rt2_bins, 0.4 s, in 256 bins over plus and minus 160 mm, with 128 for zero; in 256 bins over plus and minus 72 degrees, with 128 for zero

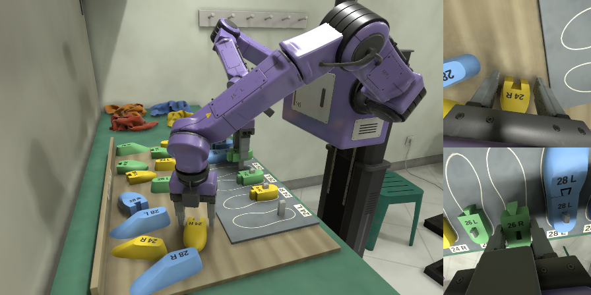R 366 -6 901, -1 1 -100, -2 -100 -1, 44. L 571 227 859, -7 -16 -98, -92 40 0, 60. Base. Camera 683 731 1249, -30 -87 -38, -95 32 1

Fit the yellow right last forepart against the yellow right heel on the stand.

0 128 128 105 128 128 128 162 128 128 124 128 127 128 202 128 128 128
